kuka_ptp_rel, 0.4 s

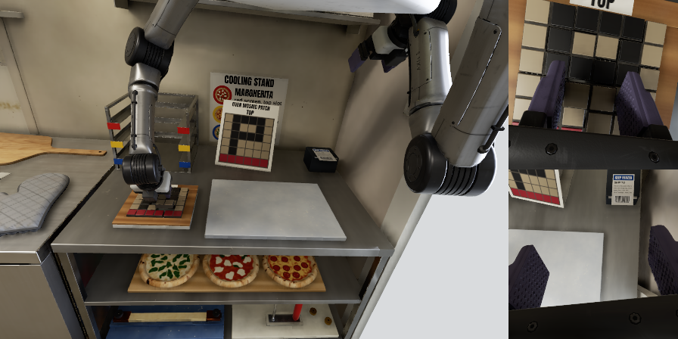R joints 11 2 -36 135 -157 94 -12, 365 36 470, 39 63 -67, 87 -49 5, 94. L joints -15 45 -100 85 -37 -86 -8, -94 374 65, 40 49 -78, 77 -64 0, 49. Torso joints 727. Base. Camera -369 -271 516, 64 60 -47, 72 -69 9

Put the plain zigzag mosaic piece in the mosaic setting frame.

L: PTP_REL {A1 0.00, A2 -0.30, A3 0.08, A4 -0.76, A5 0.03, A6 0.42, A7 0.21}
L: GRIP(38.6)
